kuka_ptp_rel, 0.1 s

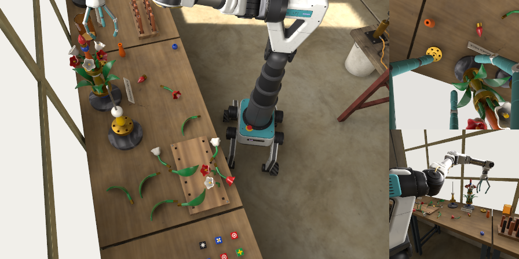R joints 132 43 75 85 64 83 33, 100 -824 281, 10 1 -99, 95 31 10, 89, tips 0 -51 199, 44 26 199, -44 25 199. Torso joints 402. Base. Camera 1117 -301 1289, -49 -5 -87, -12 99 1

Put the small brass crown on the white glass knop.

PTP_REL {A1 -0.66, A2 2.85, A3 2.46, A4 -2.73, A5 -0.13, A6 -2.03, A7 -0.95}
GRIP(89.4)
